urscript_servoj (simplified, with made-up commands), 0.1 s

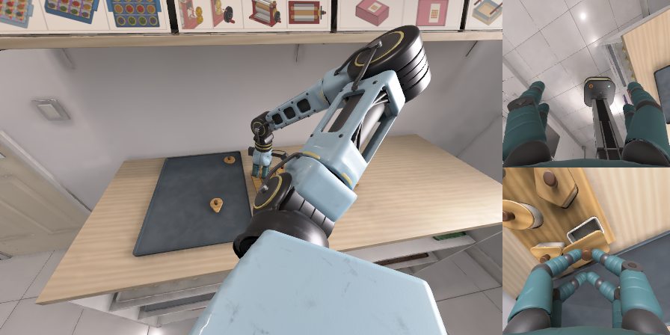R joints 35 136 -73 122 -67 51 71, 203 -542 107, 0 0 -100, -4 100 0, 10, tips 19 -12 130, 19 14 131, -19 7 128, -19 -5 128. L joints 120 31 -106 70 -66 99 -53, 545 190 311, 0 0 -100, 0 -100 0, 112, tips 19 66 131, 19 -66 131, -19 -66 131, -19 66 131. Torso joints 730. Base. Head -70 42. Camera 81 -80 577, 25 -70 -67, -94 -34 0
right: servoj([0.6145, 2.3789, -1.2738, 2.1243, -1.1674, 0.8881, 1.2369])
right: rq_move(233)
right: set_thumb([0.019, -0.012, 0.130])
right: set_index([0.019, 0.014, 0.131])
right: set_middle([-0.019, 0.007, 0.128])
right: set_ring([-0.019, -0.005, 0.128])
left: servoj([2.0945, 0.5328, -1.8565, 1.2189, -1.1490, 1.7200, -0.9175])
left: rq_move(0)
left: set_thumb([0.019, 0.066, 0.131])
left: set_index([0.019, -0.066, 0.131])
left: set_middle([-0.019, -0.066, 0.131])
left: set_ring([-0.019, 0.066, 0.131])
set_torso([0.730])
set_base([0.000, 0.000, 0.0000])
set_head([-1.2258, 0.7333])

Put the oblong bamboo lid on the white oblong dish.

right: servoj([0.6168, 2.3804, -1.2889, 2.1235, -1.1698, 0.8805, 1.2240])
right: rq_move(255)
right: set_thumb([0.019, -0.002, 0.126])
right: set_index([0.019, -0.003, 0.124])
right: set_middle([-0.019, -0.002, 0.124])
right: set_ring([-0.019, 0.003, 0.124])
left: servoj([2.0950, 0.5332, -1.8564, 1.2197, -1.1490, 1.7199, -0.9169])
set_base([0.000, 0.000, 0.0002])
set_head([-1.2245, 0.7331])
